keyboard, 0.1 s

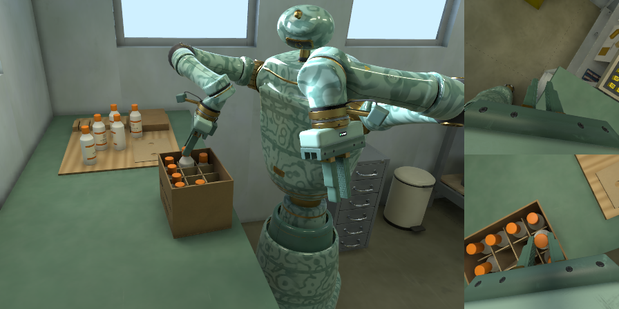R -119 446 963, -45 89 -3, -9 -1 100, 25. L 203 323 536, 20 94 -29, -84 1 -54, 16. Base. Camera 617, 2 43 90, 100 -4 0

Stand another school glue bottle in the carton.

R> a1 f6 x10
